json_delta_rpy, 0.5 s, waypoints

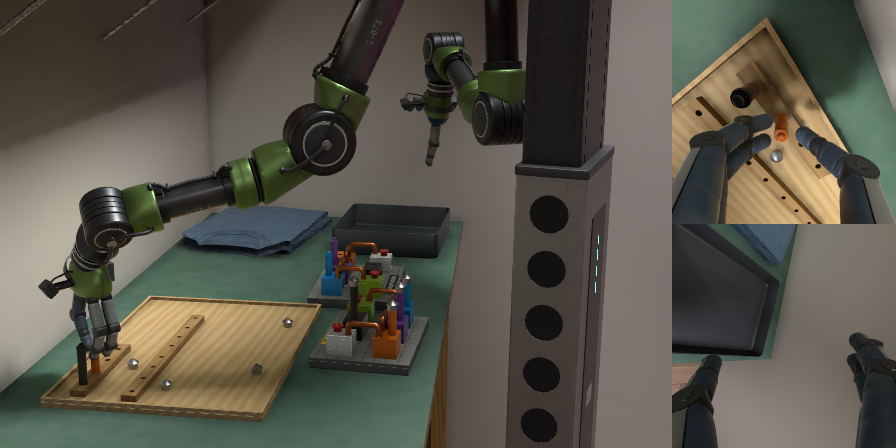R 320 -511 1095, 48 -57 -67, 43 -51 74, 126, tips 0 -75 146, 12 74 147, -12 74 147. L 531 472 885, 0 -1 -100, 91 -42 0, 24, tips 0 21 146, 12 -20 147, -12 -20 146. Base. Camera -454 1718 1481, 39 -88 -25, -91 -41 0

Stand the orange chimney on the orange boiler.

{"right": {"position": {"x": 0.0, "y": 0.1, "z": 0.0}, "rotation": {"roll": 0.1, "pitch": 0.0, "yaw": 0.0}, "thumb": {"thumb_x": 0.0, "thumb_y": 0.1, "thumb_z": 0.0}, "index": {"index_x": 0.0, "index_y": -0.1, "index_z": 0.1}, "middle": {"middle_x": 0.0, "middle_y": -0.1, "middle_z": 0.0}}, "left": {"position": {"x": 0.7, "y": 1.6, "z": -0.1}, "grip": 0.08, "thumb": {"thumb_x": 0.0, "thumb_y": -7.4, "thumb_z": -0.2}, "index": {"index_x": 0.0, "index_y": 6.7, "index_z": 0.6}, "middle": {"middle_x": 0.0, "middle_y": 6.7, "middle_z": 0.6}}}
